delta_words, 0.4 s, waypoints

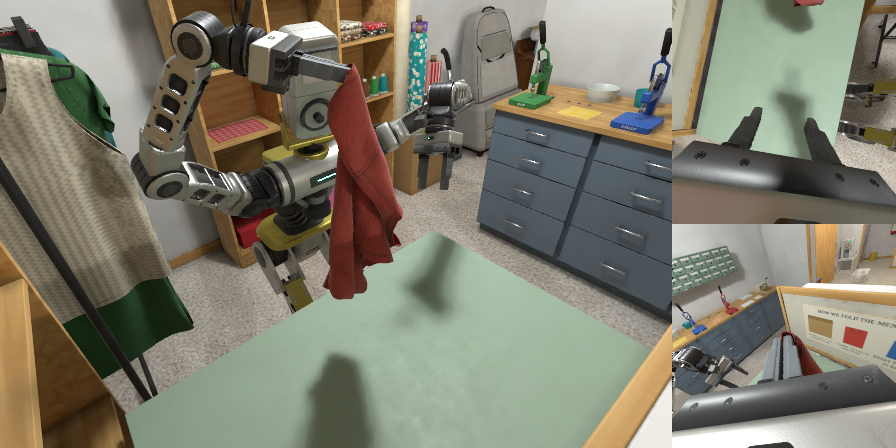R 2 129 555, 96 26 -12, -13 0 -99, 2. L 202 452 793, -15 85 -50, -57 34 75, 60. Base. Camera 1523, -4 57 82, 100 7 0

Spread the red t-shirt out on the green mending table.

R up 35 tipaway 0 close 2 L up 35
